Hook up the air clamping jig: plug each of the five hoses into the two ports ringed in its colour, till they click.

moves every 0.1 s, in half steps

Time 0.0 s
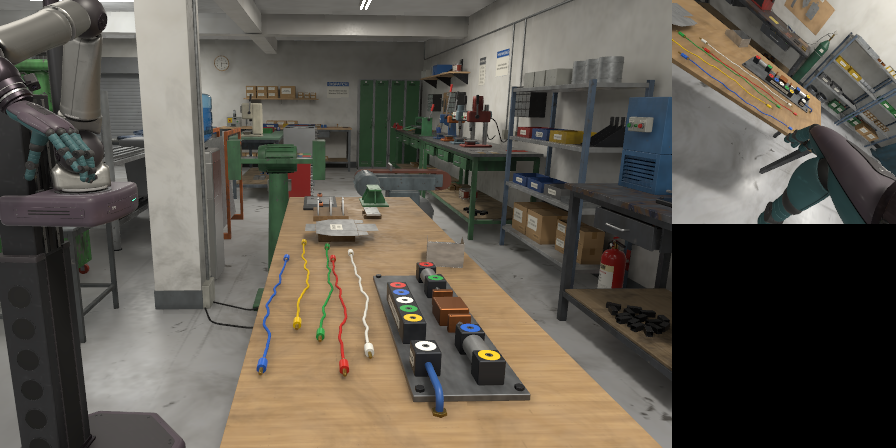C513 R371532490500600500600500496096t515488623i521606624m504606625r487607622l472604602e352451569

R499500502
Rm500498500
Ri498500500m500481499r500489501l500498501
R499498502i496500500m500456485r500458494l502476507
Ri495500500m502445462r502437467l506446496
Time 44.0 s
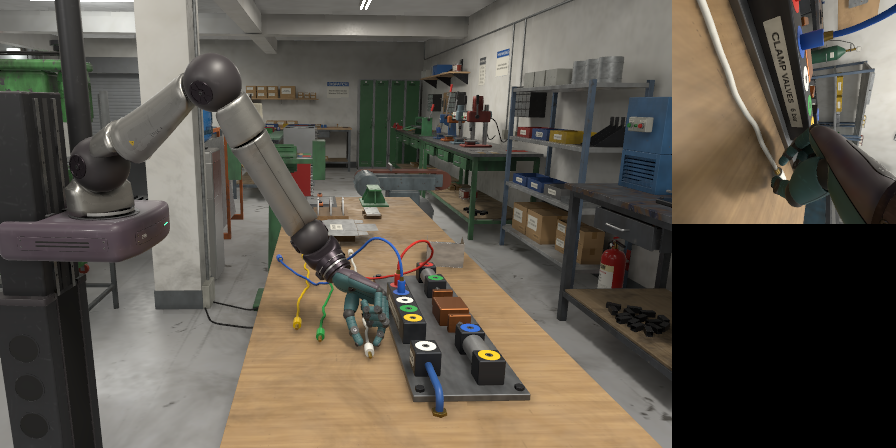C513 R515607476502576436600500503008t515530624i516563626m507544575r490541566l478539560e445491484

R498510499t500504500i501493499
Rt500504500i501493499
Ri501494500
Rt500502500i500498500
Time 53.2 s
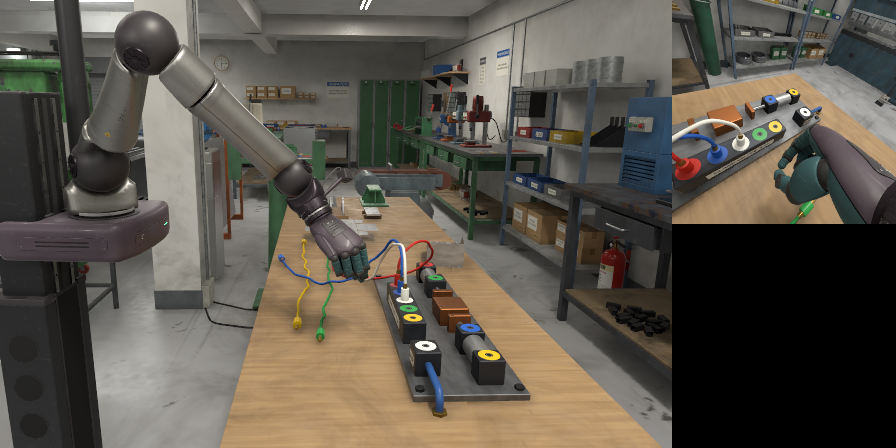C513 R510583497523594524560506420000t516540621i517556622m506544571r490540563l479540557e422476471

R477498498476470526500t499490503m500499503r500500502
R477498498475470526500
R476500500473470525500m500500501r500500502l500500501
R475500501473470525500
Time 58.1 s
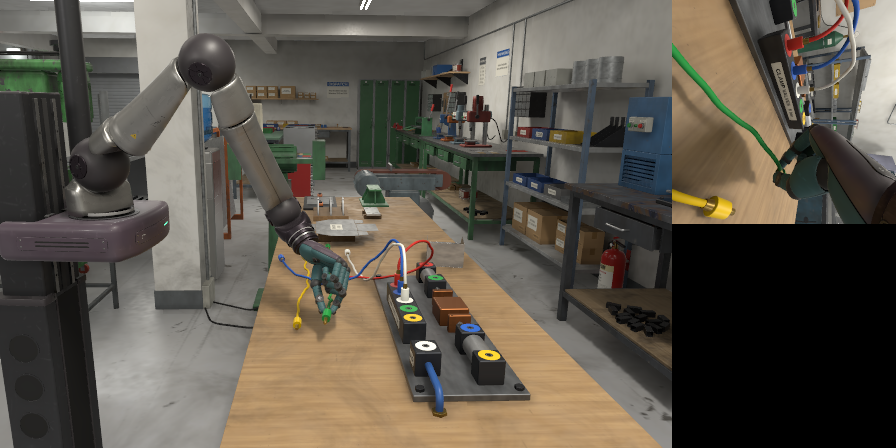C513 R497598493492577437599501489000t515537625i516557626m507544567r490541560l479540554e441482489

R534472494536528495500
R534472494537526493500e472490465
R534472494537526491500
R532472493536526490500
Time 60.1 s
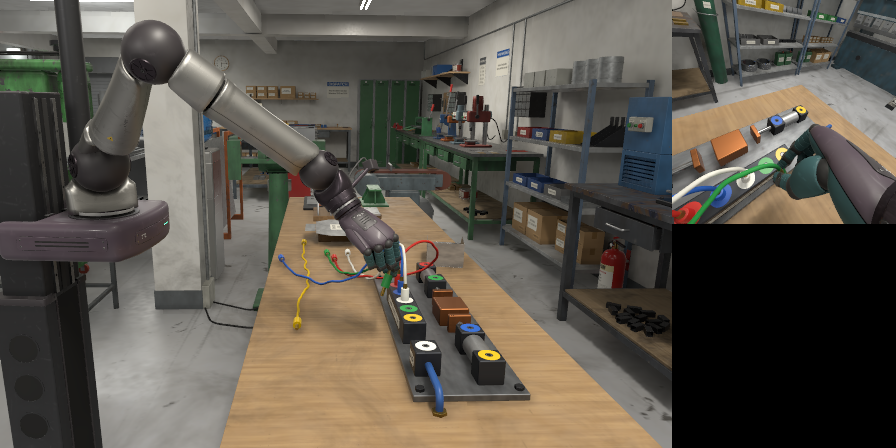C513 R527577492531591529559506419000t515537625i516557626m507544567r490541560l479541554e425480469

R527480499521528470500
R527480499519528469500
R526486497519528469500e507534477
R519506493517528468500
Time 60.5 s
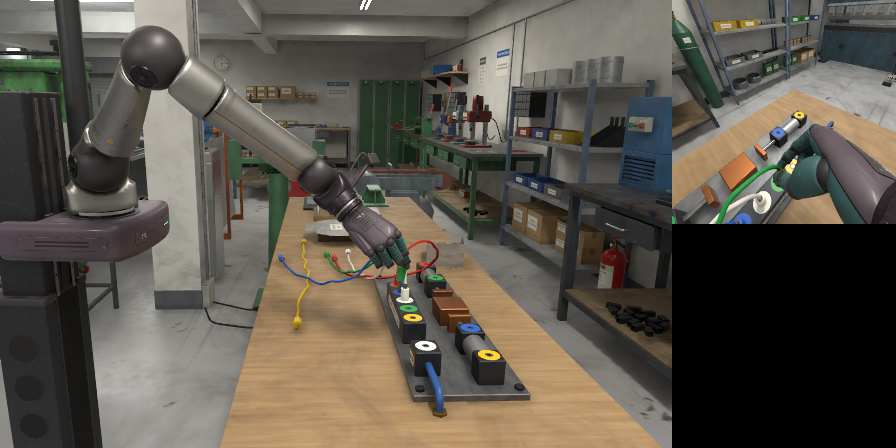C513 R533574492552579532545506411000t514537625i516557626m507544567r490541560l479541554e426483467

R512530494516526472500
R505544498510518478500
R502546501
R499530502
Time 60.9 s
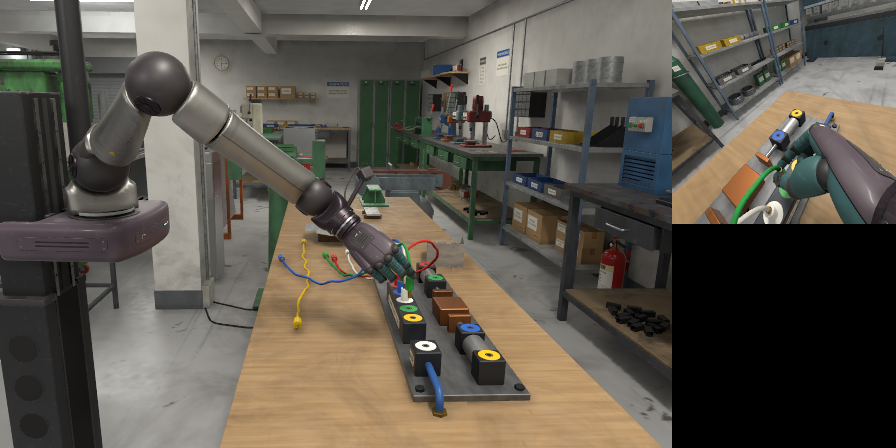C513 R535580491566569530535508407000t514537625i516557626m507544567r490541560l479541554e429493462

R497514501
hold
hold
hold
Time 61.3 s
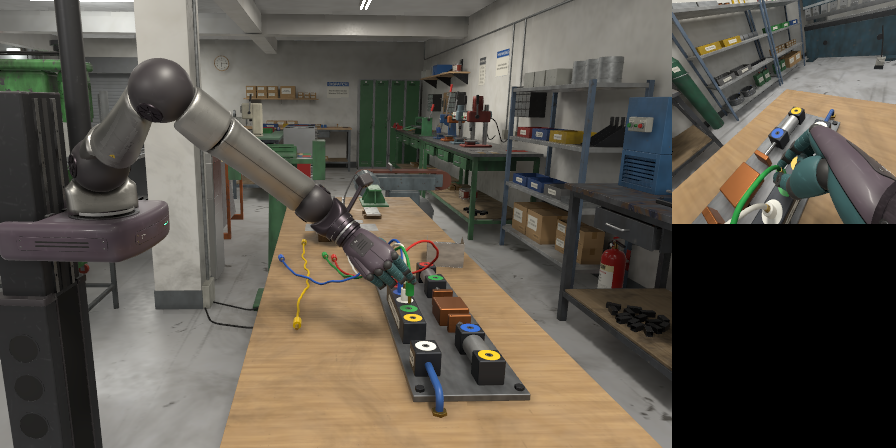C513 R535582491566568530535507407000t514537625i516557626m507544567r490541560l479541554e430495462

hold
hold
hold
hold
R498502499498500504500
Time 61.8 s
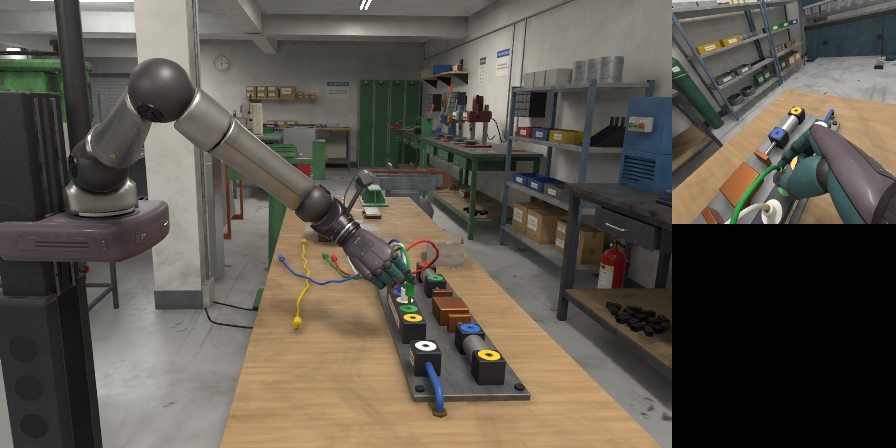C513 R535582491566568530535507407000t514537625i516557626m507544567r490541560l479541554e430495462

R499504502497500505500
R499508502
R499510502
R498512499
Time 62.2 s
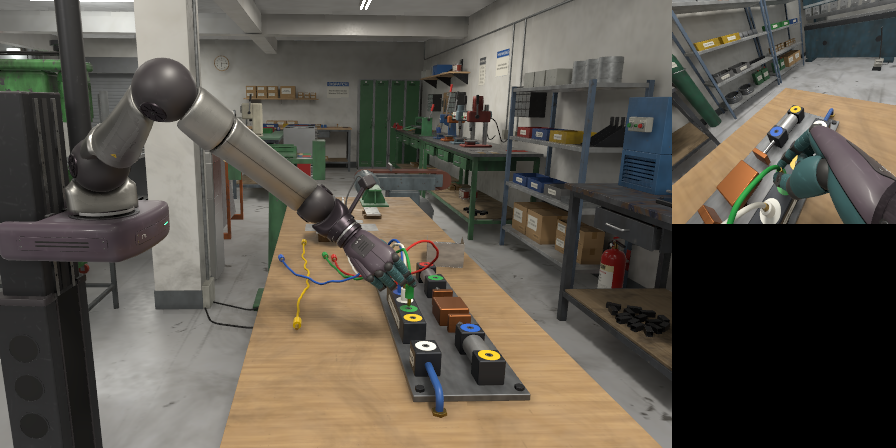C513 R535583491565570530535507407000t514537625i516557626m507544567r490541560l479541554e431495463

R498514499
R497516501500506500500
R496518503500512500500
R496518505500516500500
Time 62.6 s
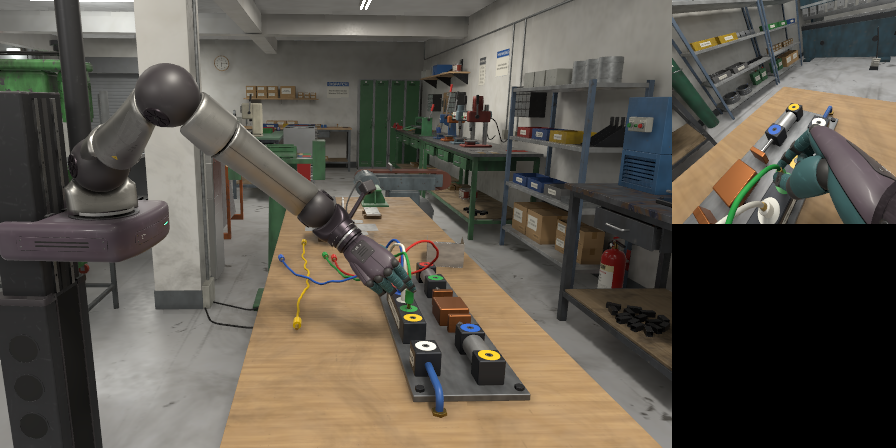C513 R535586491565570528533507406000t515537625i516557626m507544567r490541560l479541554e432497463

R495522506499518502500i501492497r499501499
R494528508499518502500t501510497i502491497m500500499r499501498l500500499e527528513
R495528511499518502500t501511497i502490497m500501498l500501498
R495528511500518500500t501512496i502489496m500501497r500501498
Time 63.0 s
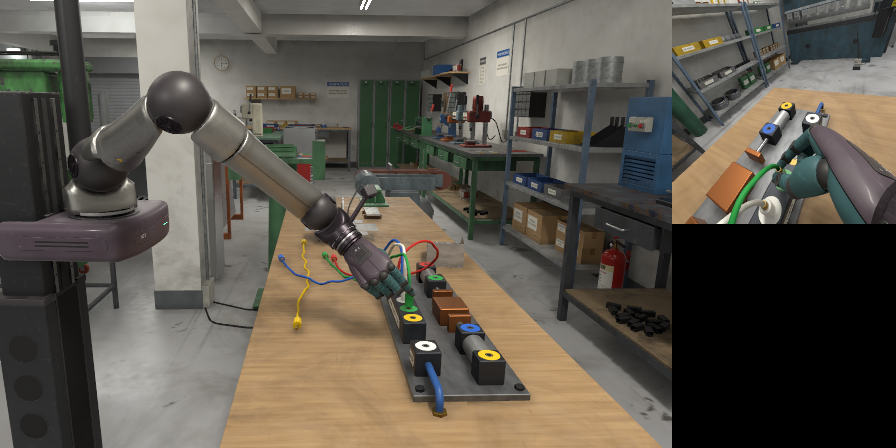C513 R535588492569570520522506403000t516537625i517556626m507544566r490542559l478541553e436500465

R495532511502518501500t500514496i501488496r500501498l500501498
R495536511501514503500t500514495i501487495m500500498r500501498
R495536511502510505500
R495534511502506505500
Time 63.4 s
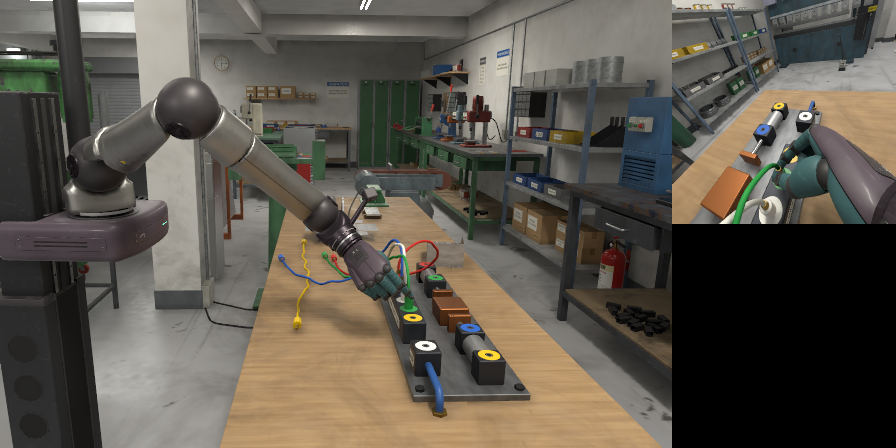C513 R535590492571569513512505401000t517537625i517556626m507545563r490543556l478542551e439502467

hold
hold
hold
hold
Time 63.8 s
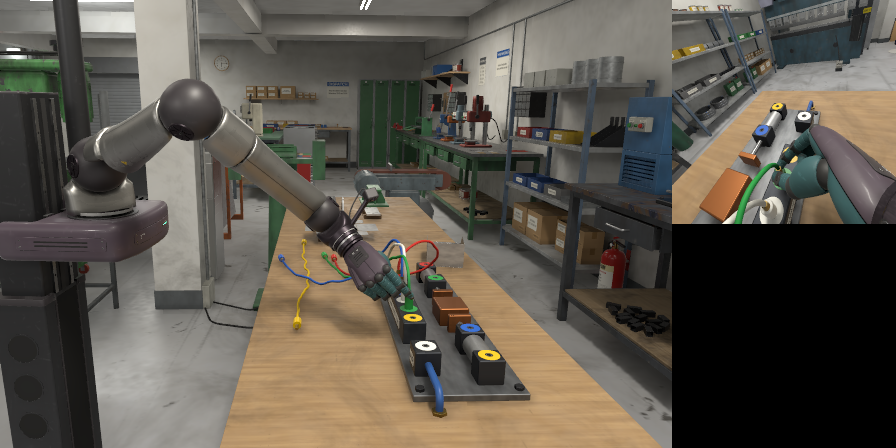C513 R535590492571569511511505401000t517538625i517556626m507545563r490543556l478542551e440502468

hold
R497512505
R498498499i501488496
R498494499t499508497i500493497m500500502r500500502l501499501
R496494498t499498499i499503499m500500504r500497504l500499503
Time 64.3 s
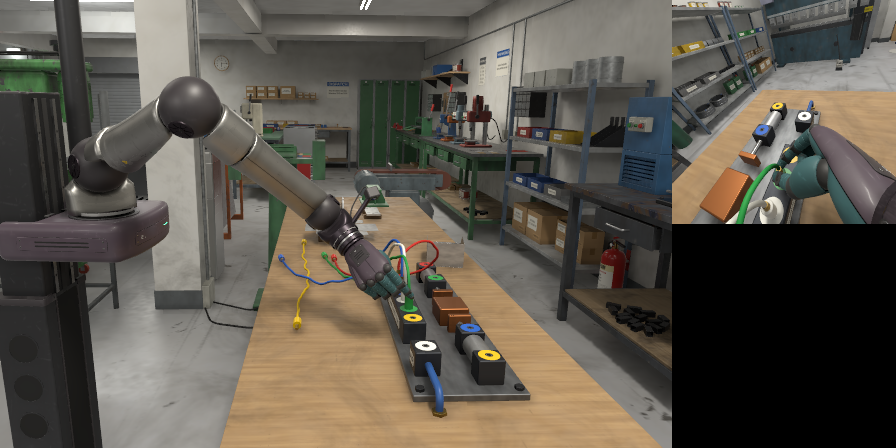C513 R535589492570570512511506401000t516537625i517556626m507545563r490543557l478542551e439501468

R481490498t500491500i499509500m500498508r500498508l501497506
R463486494502498501500t500490500i499510500m500499508l501498507
R445480490498492508500t500491500
R440478487497484516500t499496500i499503500r500500502l500500502e451454477
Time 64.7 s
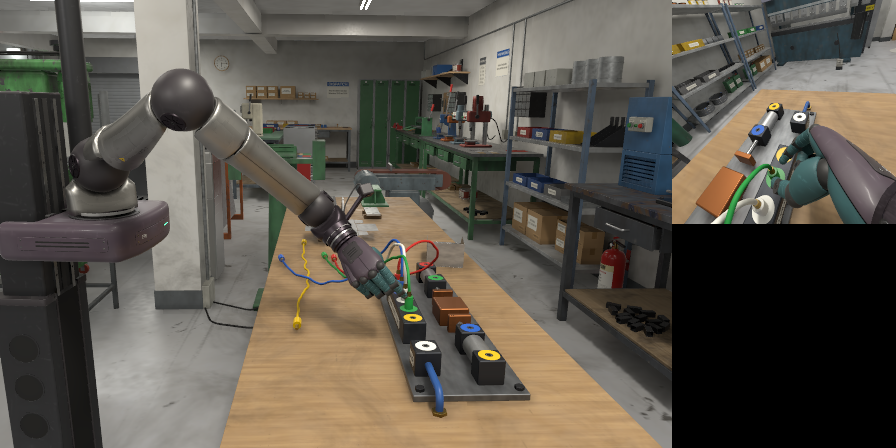C513 R530588491569571514513507401012t515528624i515566625m507543572r490541564l479539559e436497466

R446480488495476524500t500499500m500500502r500500502l500500501
R456484490493470528500t500502500
R464486492492468531500t501506499i501495499m499500500r501500500
R467486495490468531500t500501500i500499500m499500500r500499500
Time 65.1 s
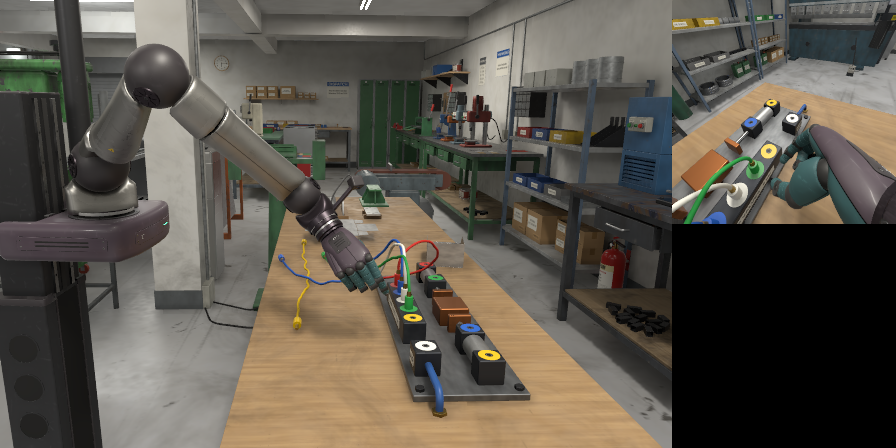C513 R521585489556581520525506403012t515528624i515567625m507543574r490540566l479539560e427488464

R467488500488468530500t500503499i500496499r500500499l500500499
R468492507486468529500t501506498i501493498m500500498r500500497l500500498
R471496515484468528500t500501500i500499500m500500501r500501500l501500500
R474500523484468530500t500503500i500497500m500500499r500500499l501500500e499482515
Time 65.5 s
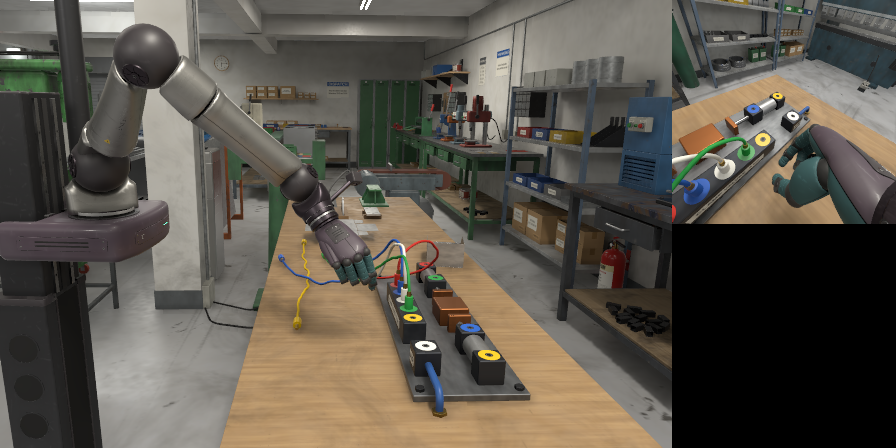C513 R514584490533592522545505411003t516534623i516560624m506543573r490540564l479539558e423481466

R478502527482468529500t500505499i501494499m500500497r500500498l500501498
R481506531481468526500t499497501i499503501m500500501r500500501l500500501
R482506533481468526500i499505501
R478508532479468525500m500500502l500500502
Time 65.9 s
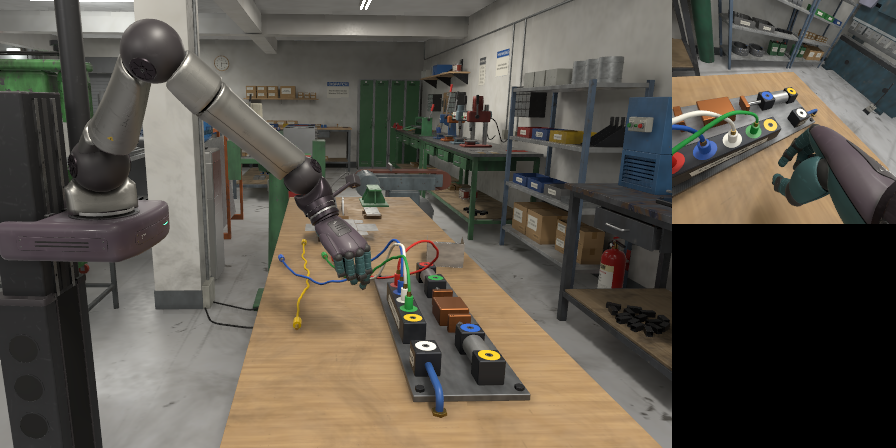C513 R510585495513598515561504421006t515532624i515562625m506543573r490540565l479539559e425479470

R476508528477470525500m500500501
R473510525476470522500
R470508521474468521500
R468508520474468521500
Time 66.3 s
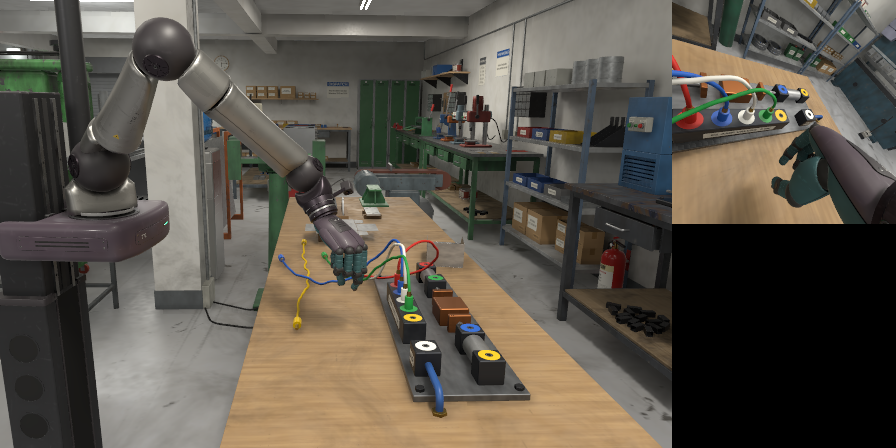C513 R505587499497600502575503433009t515530624i515564625m506543574r490541566l479539560e428478474

R466508519474468518500
R466510519474470518500
R465508517473470516500
R464508516471468515500e516500523
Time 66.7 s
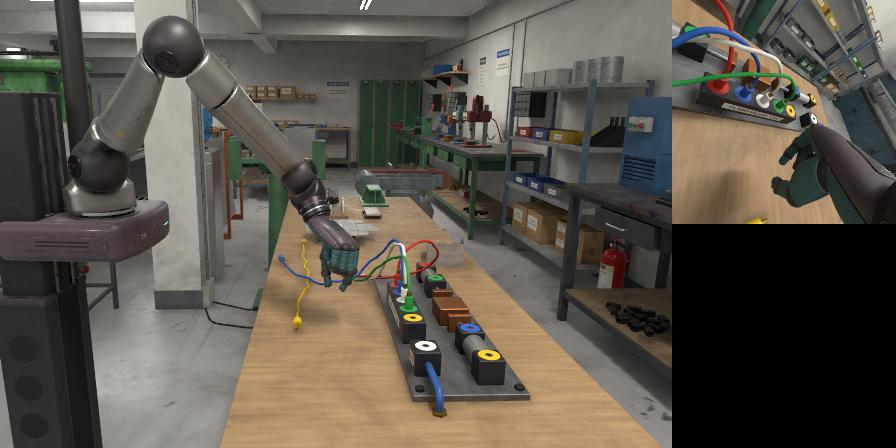C513 R499589501487598484586503449009t515530624i515564625m506543574r490541566l479539560e431477479

R462508515469468514500
R460510514470470512500
R462510515468470511500
R462510515469470510500
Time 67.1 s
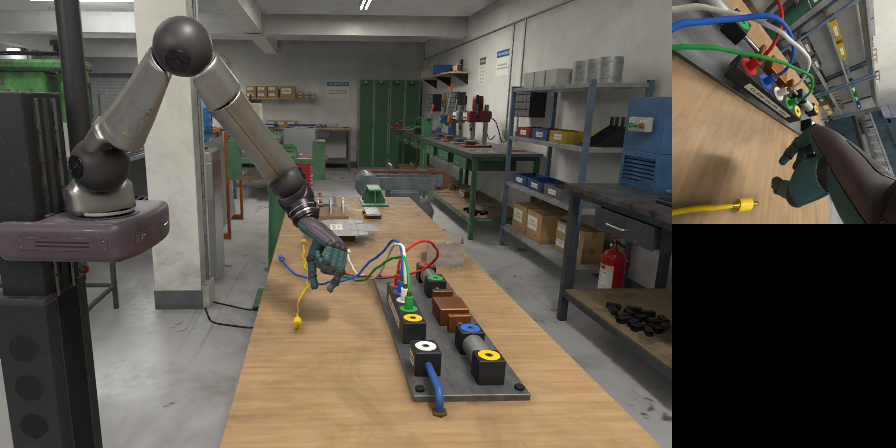C513 R492590503485591463594502466009t515530624i515564625m506543574r490541566l479539560e434476484

R460510514467470509500
R460510514468470507500
R458512513467468504500
R461514512467468504500
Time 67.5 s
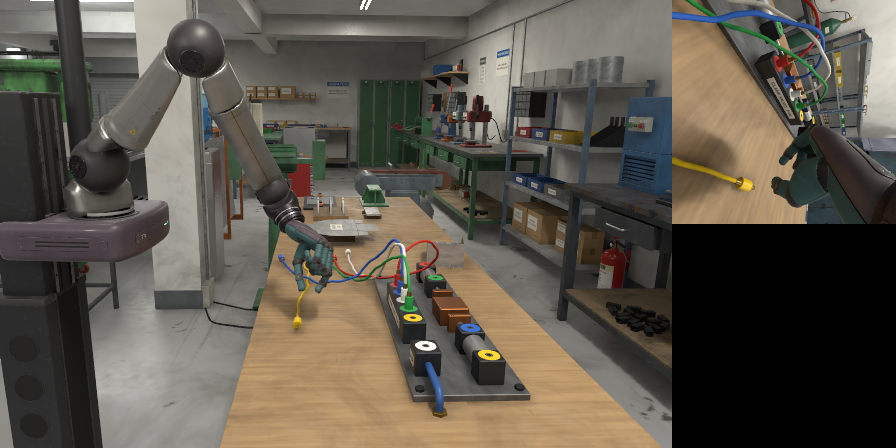C513 R486592505490581442599501484009t515530624i515564625m506543574r490541566l479539560e438476491

R461522512468470502500
R464532511469472501500
R474542508478478500500e547550527
R485544504487486500500e541552513
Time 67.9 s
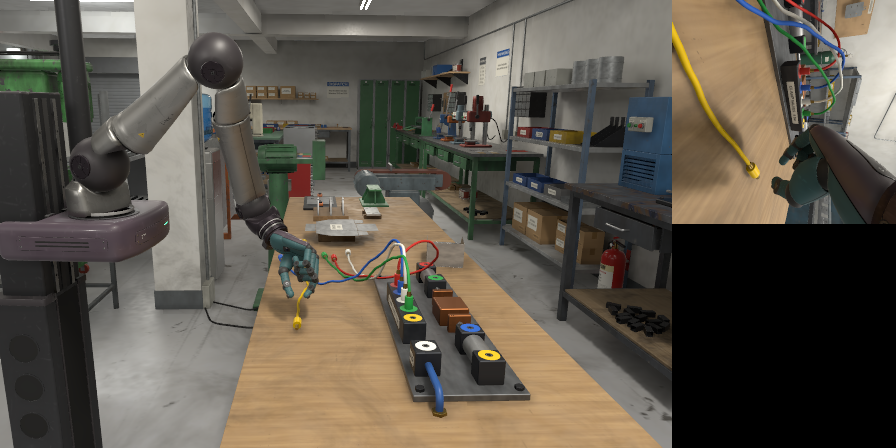C513 R480596506501569427600500502009t515530624i515564625m506543574r490541566l479539560e445482498

R494532499
R496516498
hold
hold
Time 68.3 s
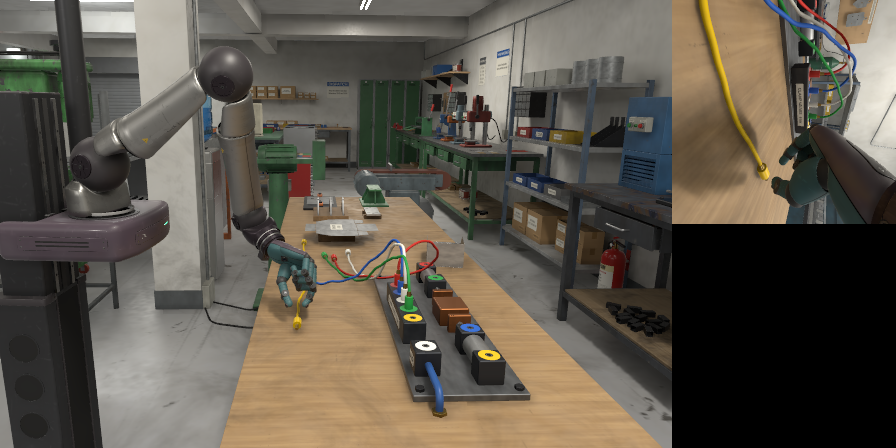C513 R480601506503567426600501504009t515530624i515564625m506543574r490541566l479539560e448487498

R499520497499500497500
R499540497
R499548497
R498536499t500505500i500496500
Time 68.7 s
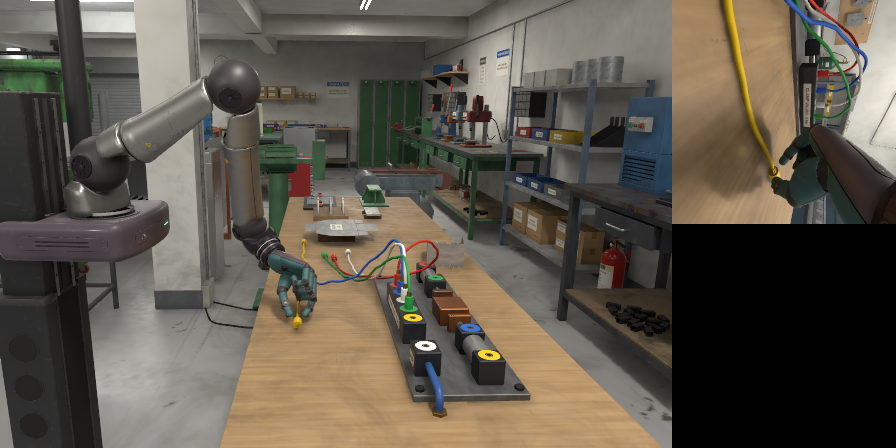C513 R480607506503567425600500504009t515530624i515564625m506543574r490541566l479539560e451492499

R498520499
R498510499t500505500i500495500
Rt500504500i500495500
Rt500504500i500495500
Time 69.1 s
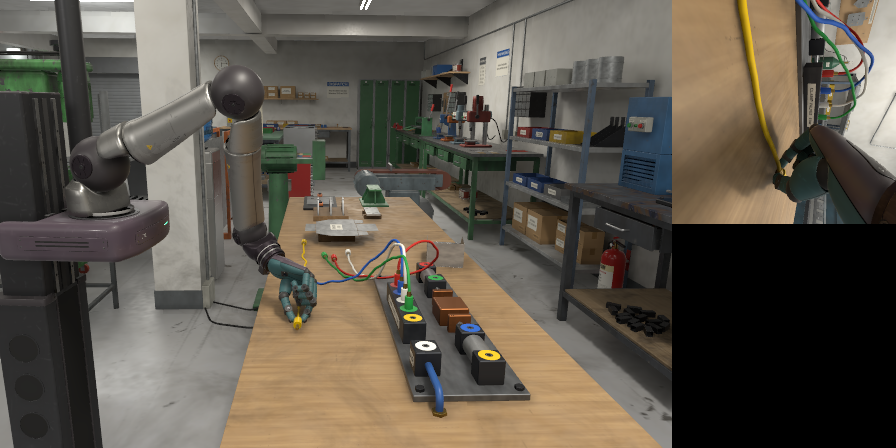C513 R480609506504567426600499504000t515536624i516558626m506543574r490541566l479539560e453495500

Rt501504500i501495500
Rt501502499i501497499
Rt501506497i501493497m500500498r500500499l500500498
Rt501511496i502489495m500500497r500500497
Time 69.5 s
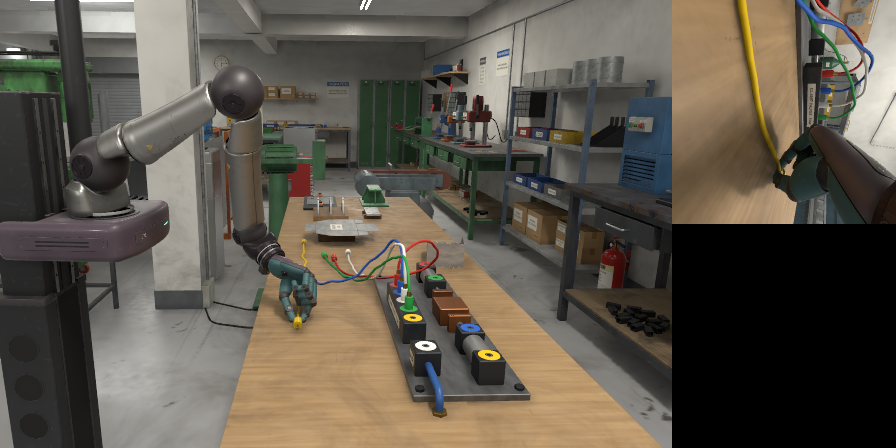C513 R480609506504567426600499504000t515536624i516556625m506543573r490541565l478539559e453495500

Rt501512497i502488496m500500497l501500497
R498496499t501512497m500500497r500500497
R498482499m500500497r500500497l501501498
R501462498502502501500m500500497l501500498
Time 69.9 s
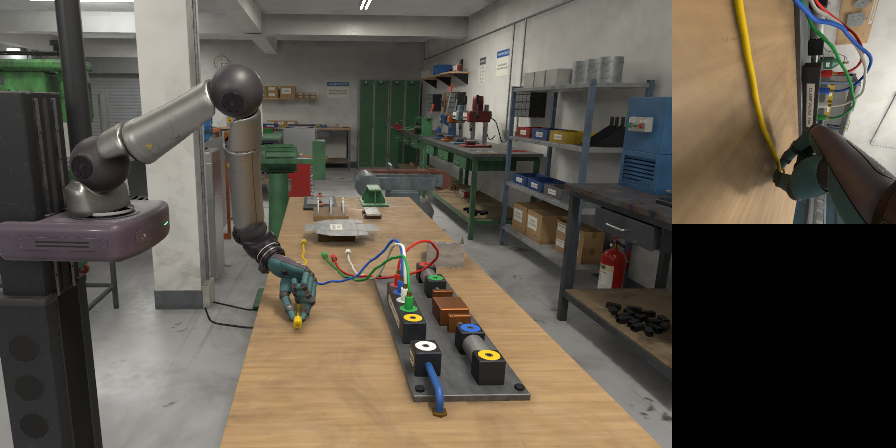C513 R480608506504567426600500504000t515537624i516556626m506543570r490540562l479540556e452494500

R510440494509508500500i502488496m500500497r500500497l500500498e460440477
R523428489518514500500e443428462
R533434482527522499500t501512496m500500497r500501497l500500498
R539444479534526498500
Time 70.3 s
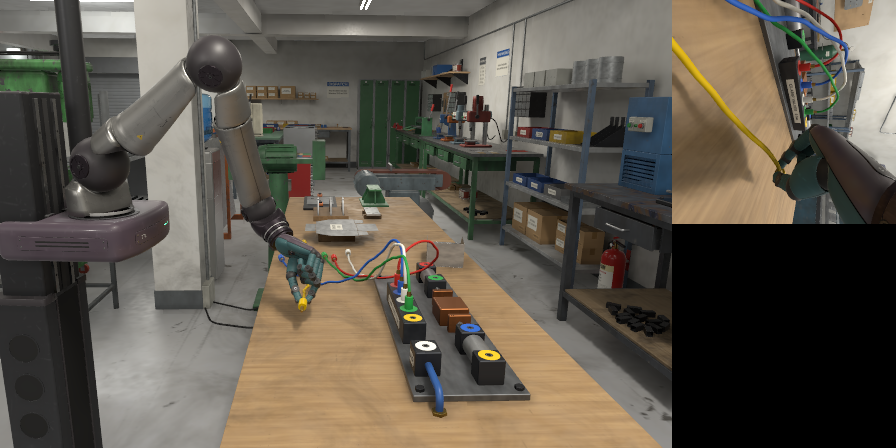C513 R484597505497575434600500495000t515537624i517556626m506544566r491541558l479540553e444482494

R539454479537528497500i501487495m500500497r499501498l500501498
R539456479537530496500
R537458478537530496500
R537458478537530493500m500501499r500501499l500501499
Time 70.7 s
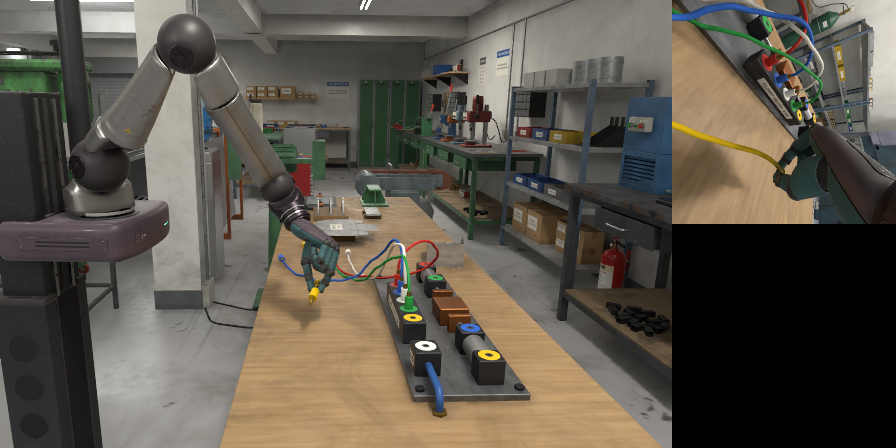C513 R490590502489587451598501479000t515537624i516556626m506544564r490541557l478541552e434475487

R537458478536528490500
R534458479536528489500e460488463
R535458477535530488500e463492462
R535460477535530488500
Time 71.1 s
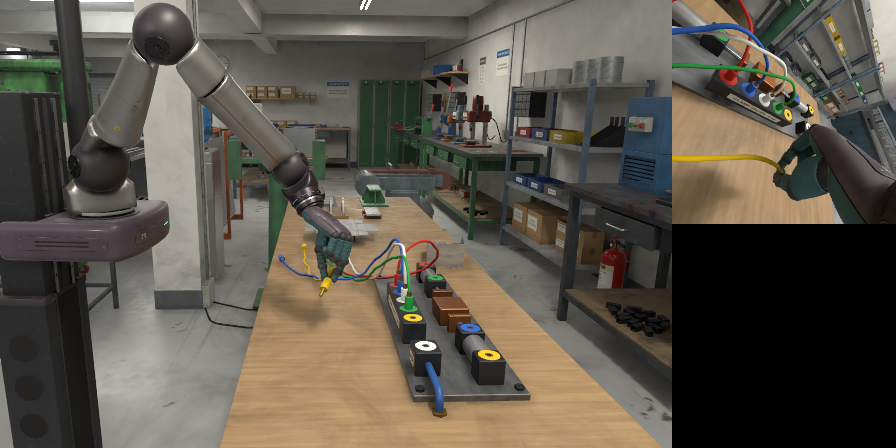C513 R498583499488596477591502459000t515537624i516556626m506545563r490542556l478542551e426472480

R536462475534530485500
R535464477533530482500
R535466477531530481500
R538468476531530481500
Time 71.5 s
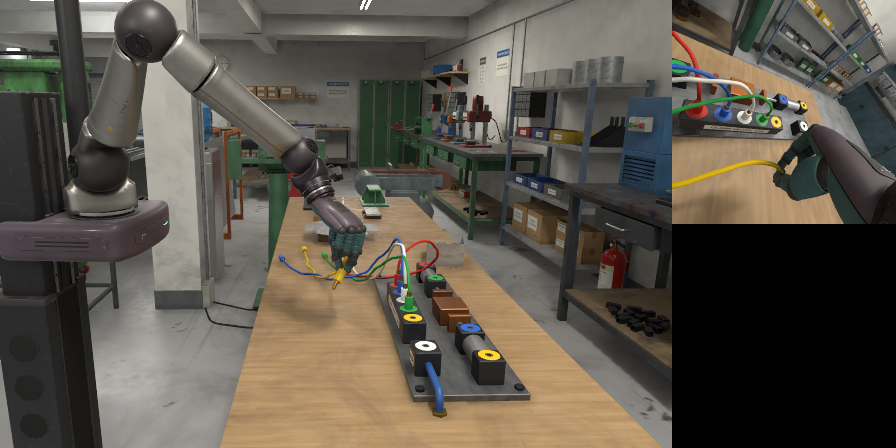C513 R505577495495600499583503444000t515537624i516556626m506545563r490542556l478542551e421471475

R538472476530530479500
R539474474528530478500
R537478473527530475500
R539482474527530475500
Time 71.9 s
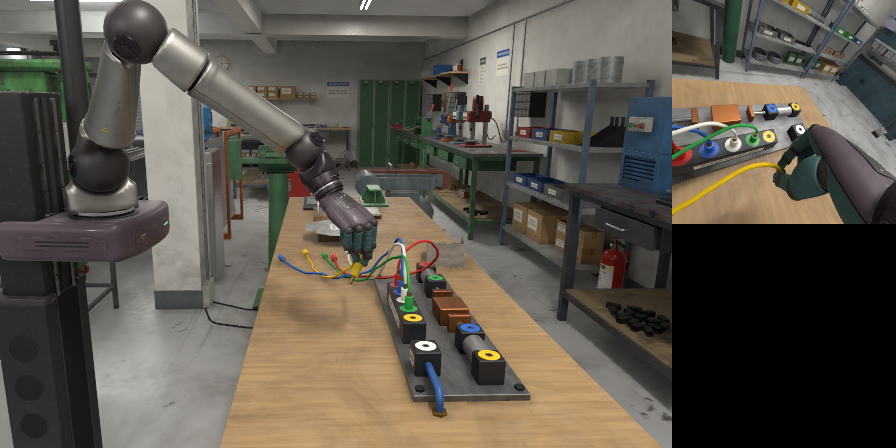C513 R513572492510598516571504430000t515537624i516556626m506545563r490542556l478542551e418472472

R539486474525530474500
R541490475524530474500
R540496472522530473500
R540500472523530471500e509526480
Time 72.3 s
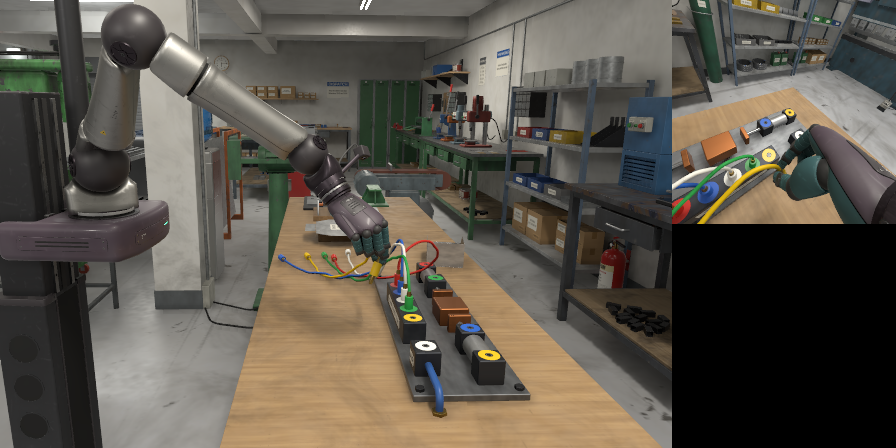C513 R521571487530592526557505418000t515537624i516556626m506545563r490542556l478542551e418474469

R540506472521530470500e511532477
R539508474519530469500
R540510477517530468500
R540512477517530468500
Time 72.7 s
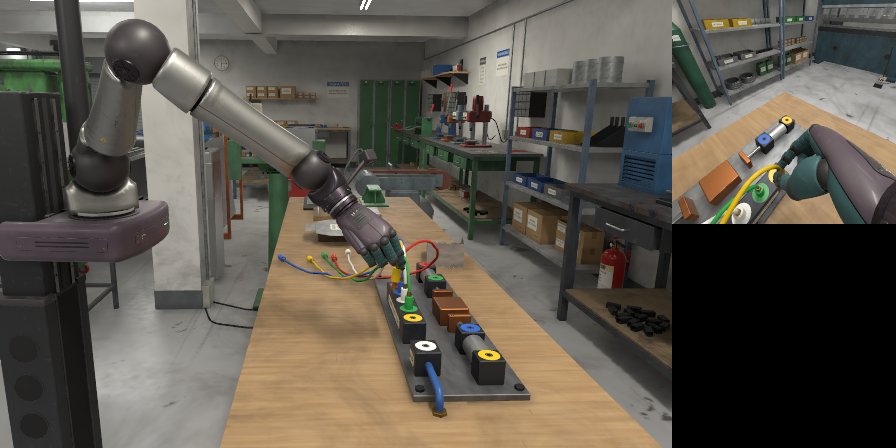C513 R529572483551581529543506410000t515537624i516556626m506545563r490542556l478542551e421480465

R536524480515530467500
R531538481512528470500
R519546489508520479500
R509546495
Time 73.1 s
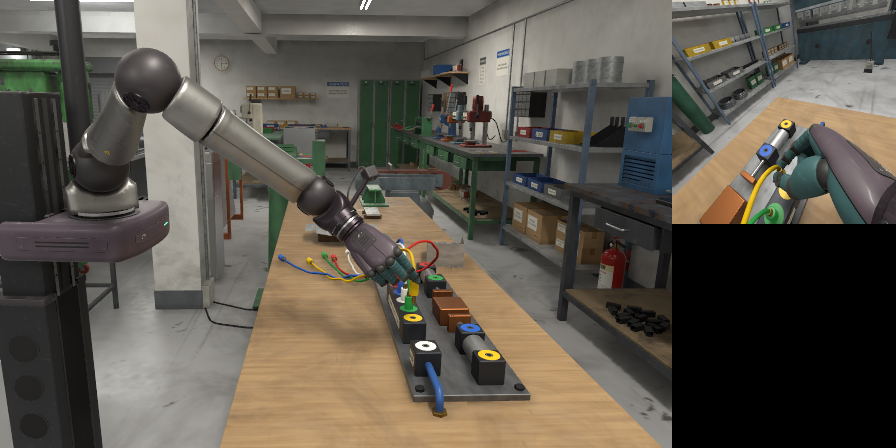C513 R535578480567570526530507405000t515537624i516556626m506545563r490542556l478542551e425491460

R501532498
R497516501501500498500
hold
hold
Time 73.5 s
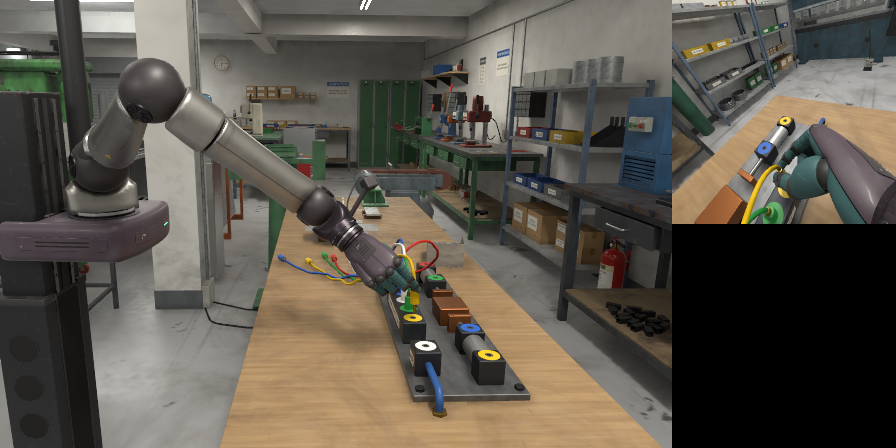C513 R536582479568569526529507405000t515537624i516556626m506545563r490542556l478542551e427495459

hold
hold
hold
hold
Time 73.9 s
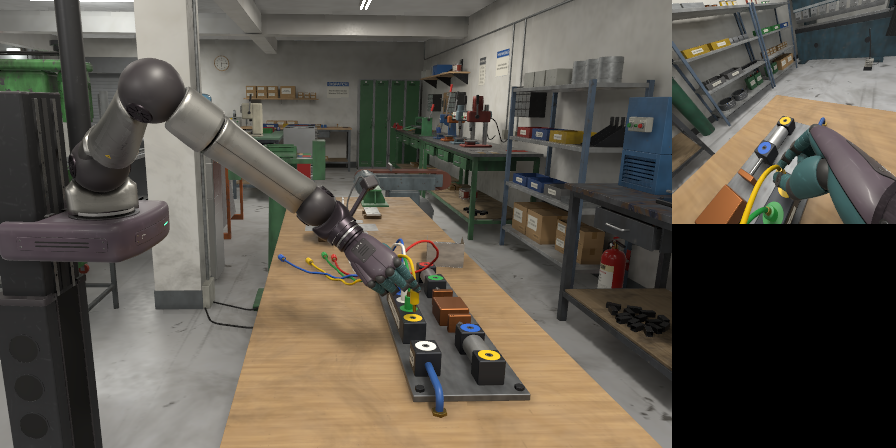C513 R536582479568569526529507405000t515537624i516556626m506545563r490542556l478542551e427495459

hold
hold
R497500501494500504500e506500505
R498504504489500508500e514498513
